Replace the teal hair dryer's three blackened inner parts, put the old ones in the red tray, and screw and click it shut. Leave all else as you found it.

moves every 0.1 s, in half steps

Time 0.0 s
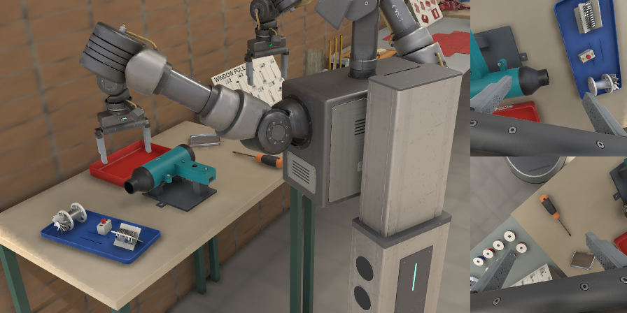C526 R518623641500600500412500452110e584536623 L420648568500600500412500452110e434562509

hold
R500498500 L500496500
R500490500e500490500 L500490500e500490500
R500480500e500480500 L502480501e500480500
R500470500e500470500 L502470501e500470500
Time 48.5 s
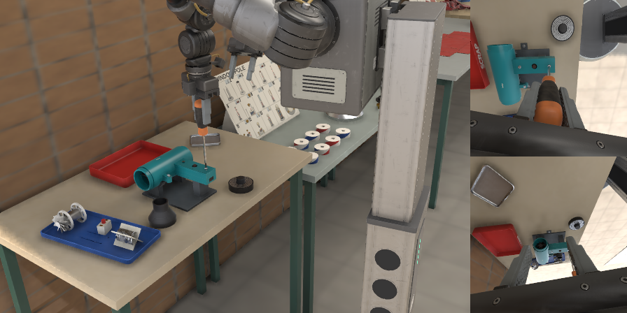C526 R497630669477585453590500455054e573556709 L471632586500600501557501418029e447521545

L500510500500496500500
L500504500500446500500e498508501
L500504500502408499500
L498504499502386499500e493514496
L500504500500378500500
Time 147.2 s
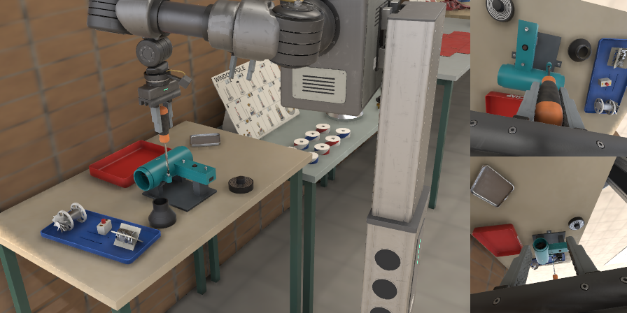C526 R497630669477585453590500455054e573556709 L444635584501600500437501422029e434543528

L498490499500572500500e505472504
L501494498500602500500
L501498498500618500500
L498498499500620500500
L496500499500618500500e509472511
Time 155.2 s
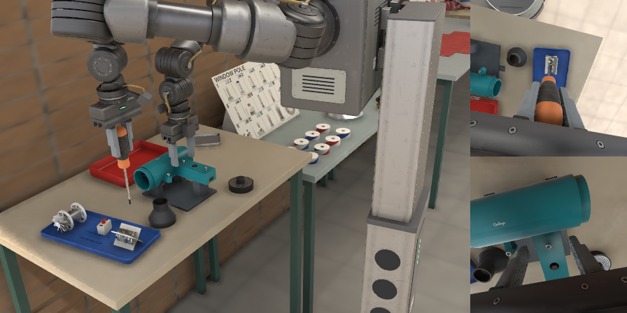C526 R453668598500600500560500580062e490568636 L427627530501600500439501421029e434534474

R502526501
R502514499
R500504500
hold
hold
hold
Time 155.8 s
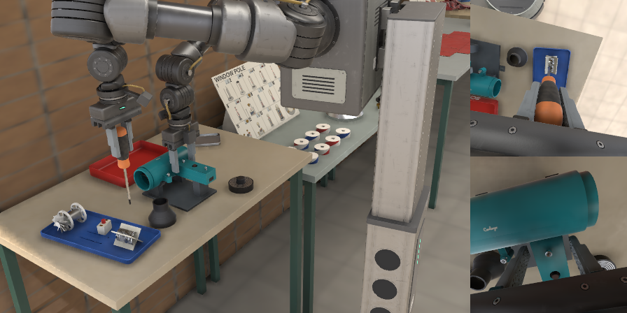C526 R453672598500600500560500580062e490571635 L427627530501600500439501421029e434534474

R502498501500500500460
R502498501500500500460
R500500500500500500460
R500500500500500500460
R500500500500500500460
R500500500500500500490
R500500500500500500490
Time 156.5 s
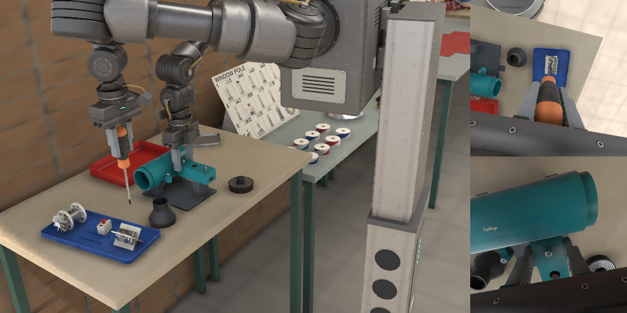C526 R453672598500600500560500580043e490571635 L427627530501600500439501421029e434534474

R500500500500500500490
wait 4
R502498501
R502494501
R500488500
R500484500
R500486500
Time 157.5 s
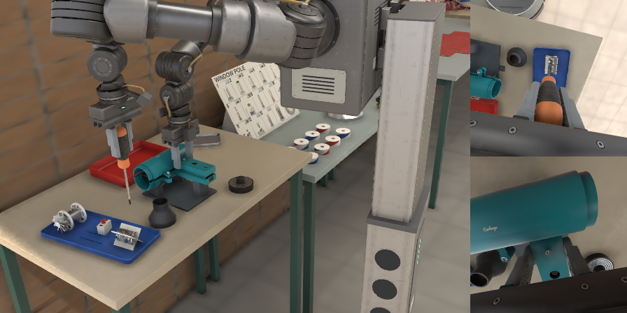C526 R453670598500600500560500580043e490570636 L427627530501600500439501421029e434534474

R500490500
hold
hold
hold
R502494501
R502486501
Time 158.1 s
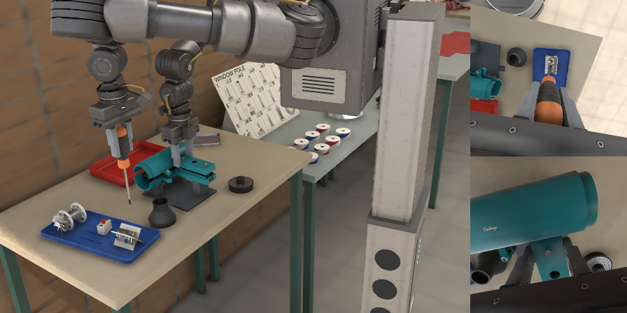C526 R453668598500600500560500580043e490569636 L427627530501600500439501421029e434534474

R503478505
R507472511
R516472524
R528478538e512474550
R540486554
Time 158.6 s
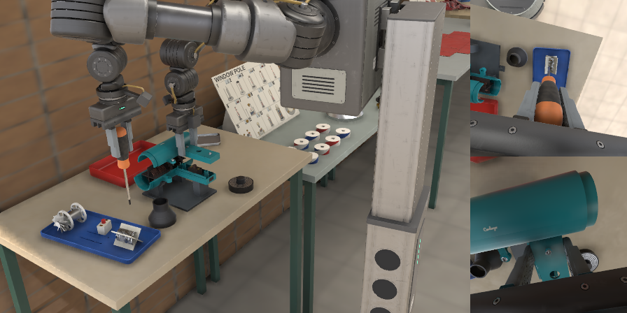C526 R458662604500600500560500580043e491563643 L427627530501600501439501421029e434534474

R547494566
R553500574
R554500577
R554502577
R553508574
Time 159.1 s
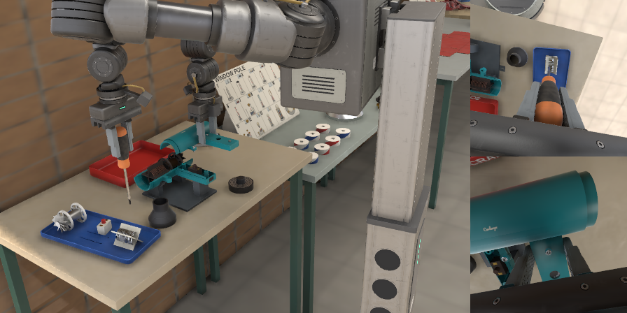C526 R472662624500600500560500580043e501562665 L427627530501600500439501421029e434534474

R549520569e544504563
R544534561e538512549
R539550553
R533560545
R525562537
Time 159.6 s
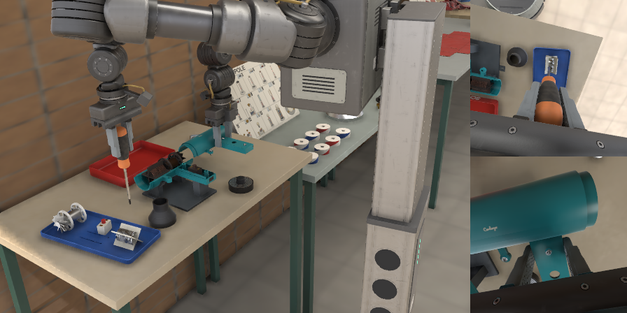C526 R483675639500600500560500580043e511567677 L427627530501600500439501421029e434534474

R519554527
R512538516
R508524509
R503514503
R500506500
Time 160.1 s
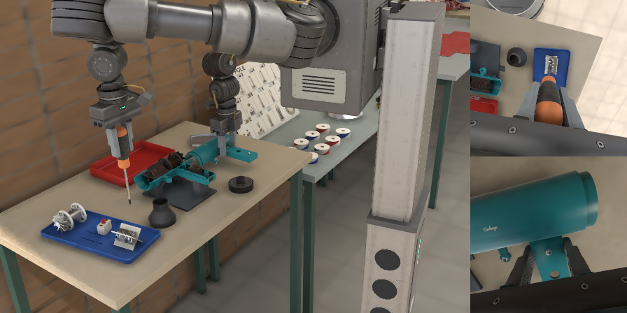C526 R485683642500600500560500580043e514574679 L427627530501600500439501421029e434534474

R500502500
R500500500
hold
hold
R500510500
R500522500
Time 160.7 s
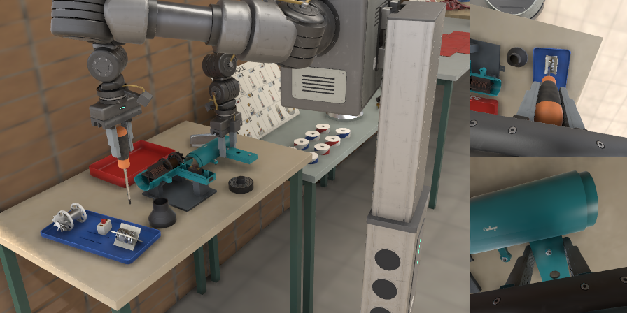C526 R485685642500600500560500580043e514575679 L427627530501600500439501421029e434534474

R502532499
R501534498
R500524500
R500512500
R500504500
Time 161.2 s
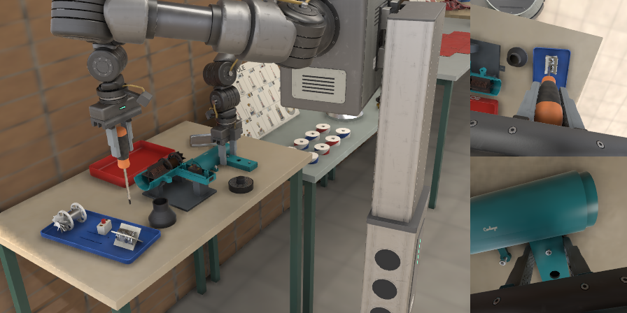C526 R485691642500600500560500580043e515580677 L427627530501600500439501421029e434534474

hold
hold
R500502500500500500510
R500502500500500500509
hold
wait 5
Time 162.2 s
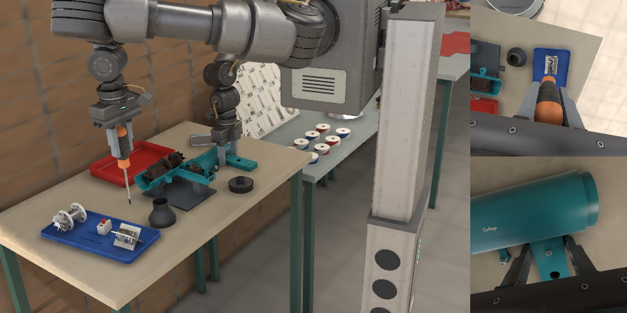C526 R485691642500600500560500580052e514580677 L427627530501600500439501421029e434534474

R502488501
R502476501
R500456500e497464510
R498438499e498452514
R500422500e499442516
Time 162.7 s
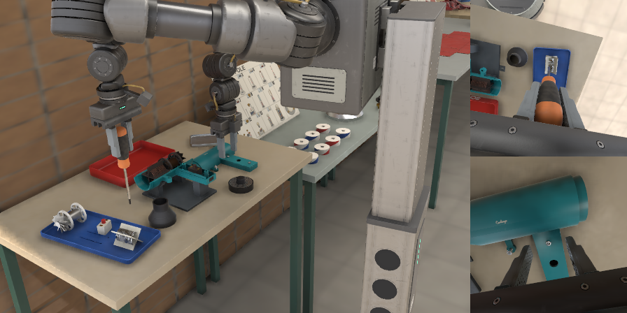C526 R485682642500600500560500580052e514574679 L427627530501600500439501421029e434534474

R502416501e500438515
R502420501
R500432500
R500452500
R500470500
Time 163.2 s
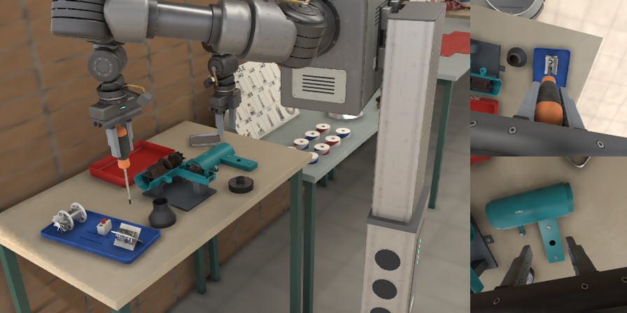C526 R485663642500600500560500580052e515560683 L427627530501600500439501421029e434534474

R500486500
hold
hold
hold
B500500505
B500500515
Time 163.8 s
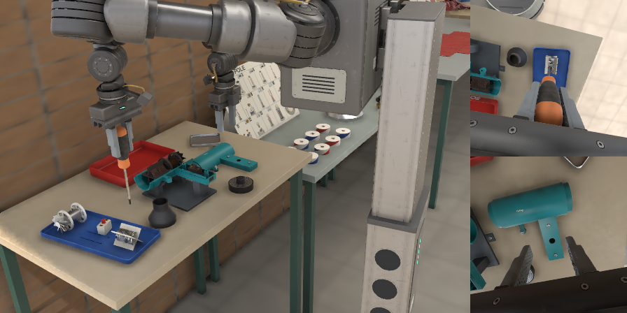C526 R484661642500600500559500580052e515558682 L427626529501600500440501420029e434534473

B500500527
L499500496 B500500537
R499498496 L500500494 B500500546
R499498496 B500500554
B500500561
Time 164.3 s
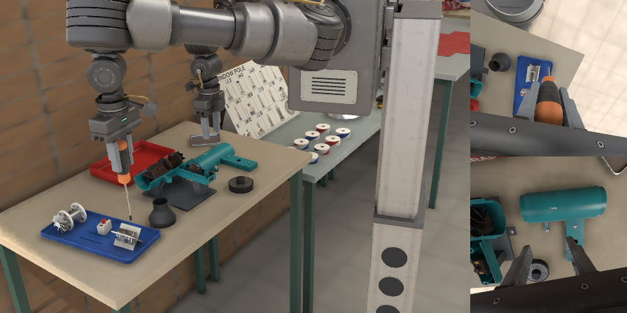C526 R473661630500600500549500587052e495558673 L431627511501600501450501413029e447534454

R501500498 B500500567
L502498499 B500500572
L502500499500498500500 B500500576
L501500496 B500500577
B500500578
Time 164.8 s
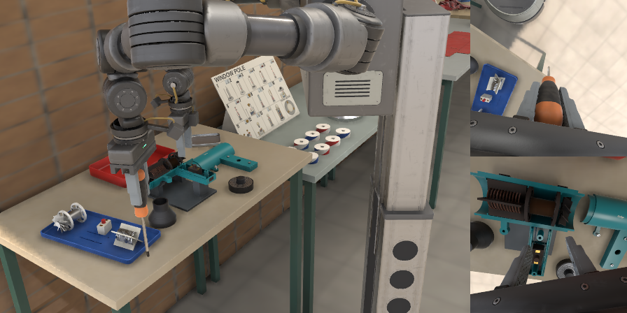C526 R453662598500600500521500598052e464558648 L448627472501600501479501402029e478534424

B500500578
L501498502 B500500575
B500500572
B500500567
B500500561
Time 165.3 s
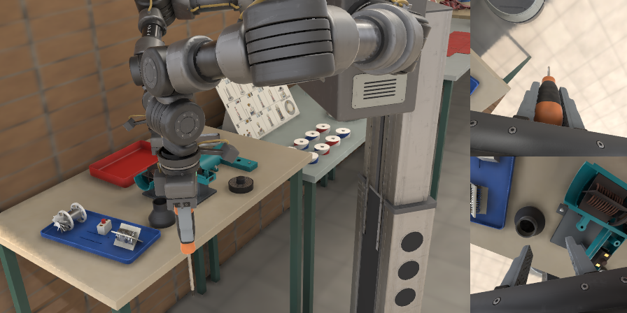C526 R444661564500600500493500600052e440558615 L474627442500600501507501400029e516534404

B500500552
R499500502 B500500544
R499500504 L499498504 B500500535
B500500524
L497498503 B500500513
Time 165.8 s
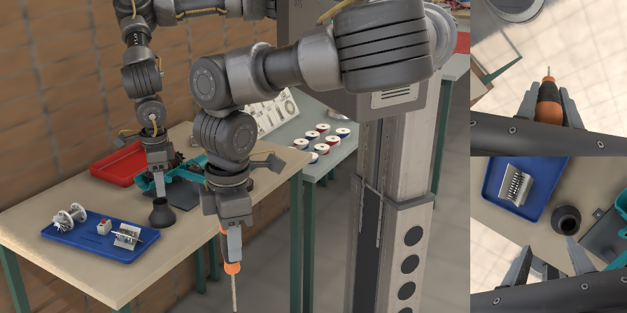C526 R443661545500600500477500597052e432558595 L492627429500600501522501403029e539534398

R499500504 L497498503500502500500
hold
hold
hold
L500500500
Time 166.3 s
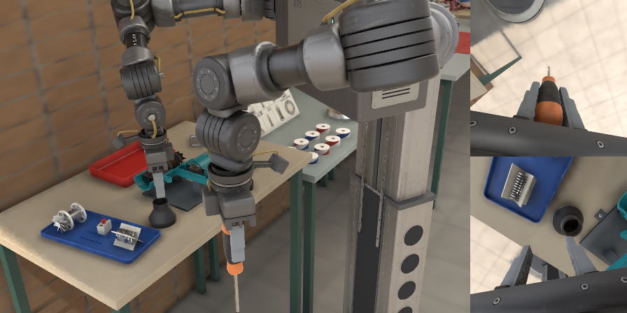C526 R443661545500600500477500597052e431558594 L493626428500600501522501402029e540534398

hold
hold
hold
R503498509500496500500
R508498521500492500500
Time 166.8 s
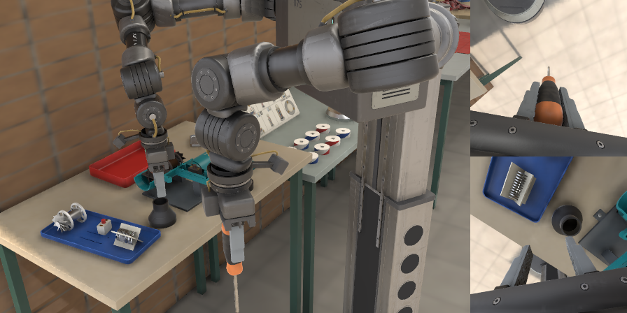C526 R443661546500600500475500597052e431558595 L492627428500600501522501402029e540534398

R515496540500484500500
R521496556500478500500
R528494573500470500500
R535492587500464500500
R535492592500462500500
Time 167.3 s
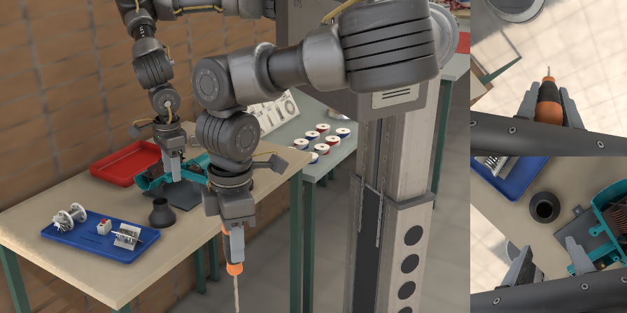C526 R451660564500600500450500587052e431557609 L492627428500600501522501402029e540534398

R537492594500462500500
R535492592501462498500e518506595
R536492590501462498500e525512597
R531494578500468500500
R525496564500474500500
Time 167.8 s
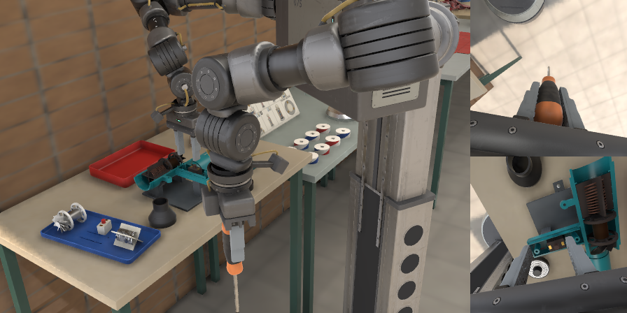C526 R460658587500600500425500566052e437558633 L492626429500600501522501402029e540534398

R518496545500482500500
R511498526500488500500
R505502512
R501504504
R500504500
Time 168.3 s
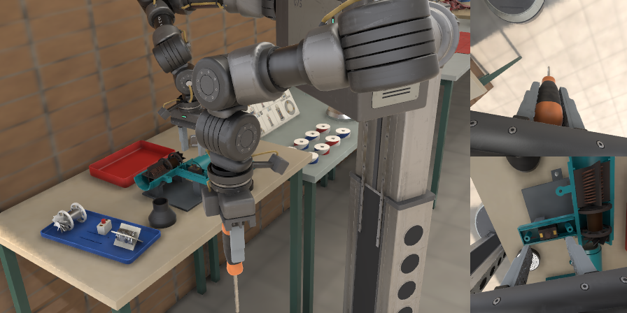C526 R462658592500600500420500560052e440559641 L492627428500600501522501402029e540534398

hold
R500500500
hold
R500500500500500500493
R500510500
R501524498e502526501
R501542498e506546500
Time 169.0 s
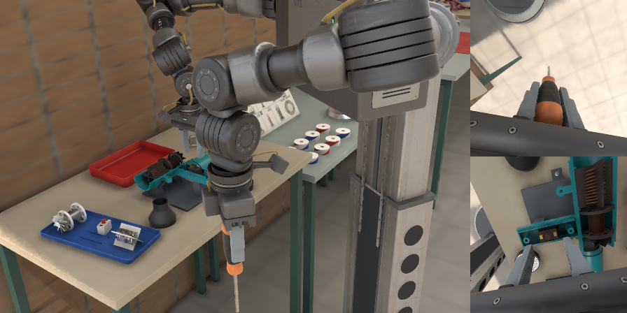C526 R462661592500600500420500560045e440561641 L492627428500600501522501402029e540534398

R500554500e507550496
R500550500500500500500e506540495
R500540500
R500524500
R500512500
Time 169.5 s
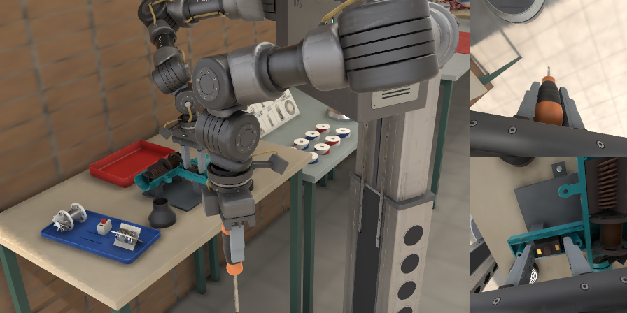C526 R462672592500600500420500560045e441571641 L492627428500600501522501402029e540534398

R500504500
hold
hold
R500500500500500500495
hold
hold
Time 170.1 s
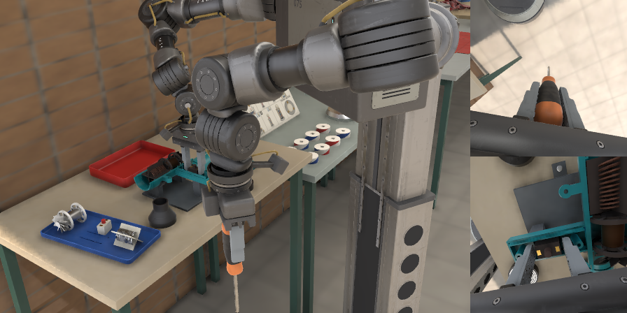C526 R461673592500600500420500560040e441571641 L492627428500600501522501402029e540534398

R502500501500500500495
hold
R500500500500500500495
hold
hold
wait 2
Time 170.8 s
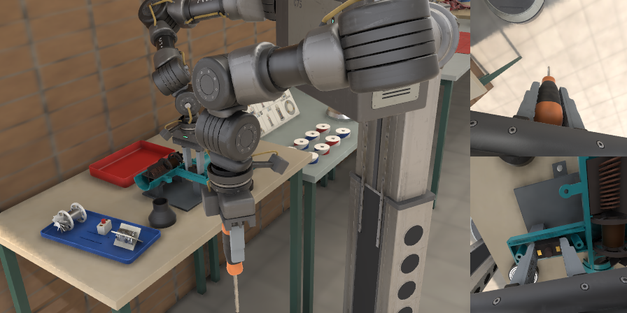C526 R462673592500600500420500560035e441571641 L492627428500600501522501402029e540534398

R500492500
R499482502
R499468502
R496458505500504500500
R483456514500518500500
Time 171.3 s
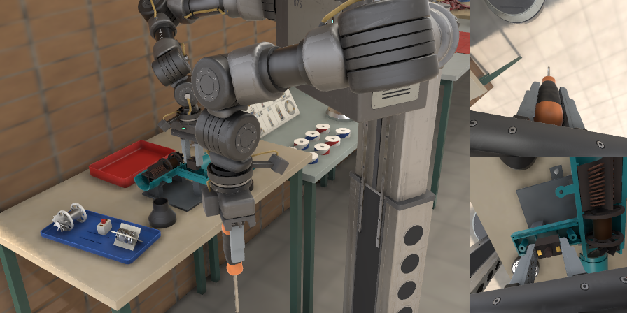C526 R461665593500600500422500562035e441567642 L492627428500600501522501402029e540534398

R467458526502534501500
R448470541500552500500
R432482555500566500500
R422496560500576500500e535482556
R418506565500580500500e531488543
